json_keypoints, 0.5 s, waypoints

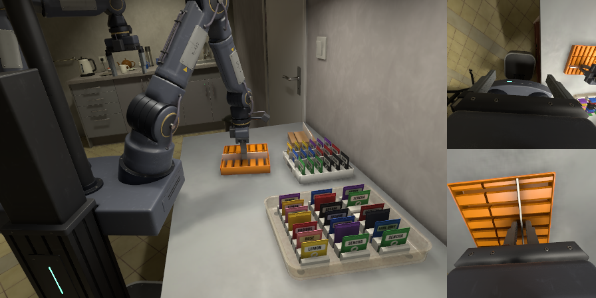R 308 -414 52, 4 0 -100, -100 -5 -4, 18. L 378 -1 381, 0 0 -100, 0 -100 0, 110. Base. Camera -605 -508 500, 89 17 -41, 13 -99 -11
{"right": {"points": [303.0, -414.2, 171.5, 326.6, -412.9, 52.3, 289.0, -414.7, 50.8]}, "left": {"points": [377.9, -1.5, 501.0, 377.7, -66.3, 380.8, 377.7, 63.7, 381.1]}, "base": [0.0, 0.0, 0.000]}

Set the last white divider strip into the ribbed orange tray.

{"right": {"points": [321.8, -438.5, 227.2, 345.3, -436.3, 108.0, 308.5, -444.3, 106.6]}, "left": {"points": [377.7, -1.1, 501.0, 377.6, -65.9, 380.9, 377.6, 64.1, 381.0]}}
